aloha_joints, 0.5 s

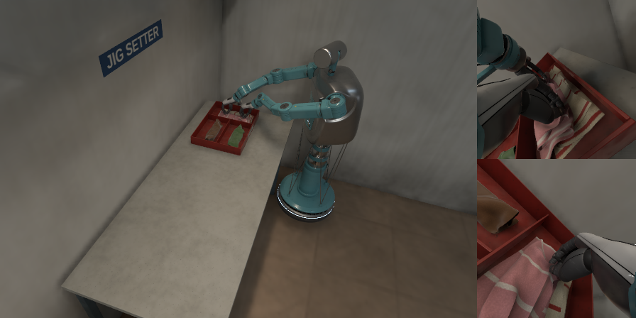R joints 76 21 -82 56 38 -57 65, 685 -204 31, 2 -1 -100, 96 -27 2, 0, tips 15 46 122, 22 58 125, 4 57 124. L joints 72 -18 -91 48 28 -56 65, 553 -177 29, 9 -3 -100, -94 33 -9, 0, tips 15 -43 122, 20 -55 124, 4 -53 124. Torso joints 296. Base. Camera 660 1740 1292, -3 -75 -66, -100 -1 6
[1.259, -0.312, -1.581, 0.846, 0.496, -0.971, 1.131, 0.00, 0.015, -0.043, 0.122, 0.020, -0.055, 0.124, 0.004, -0.053, 0.124, 1.321, 0.367, -1.436, 0.972, 0.669, -0.999, 1.130, 0.00, 0.015, 0.046, 0.122, 0.022, 0.058, 0.125, 0.004, 0.057, 0.124, 0.296, 0.000, 0.000, 0.000]

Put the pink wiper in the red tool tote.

[1.257, -0.316, -1.581, 0.836, 0.498, -0.969, 1.124, 0.00, 0.017, -0.060, 0.115, 0.020, -0.043, 0.119, 0.004, -0.049, 0.121, 1.320, 0.362, -1.434, 0.963, 0.670, -0.997, 1.126, 0.00, 0.017, 0.061, 0.115, 0.020, 0.046, 0.120, 0.005, 0.052, 0.122, 0.296, 0.000, 0.000, 0.000]
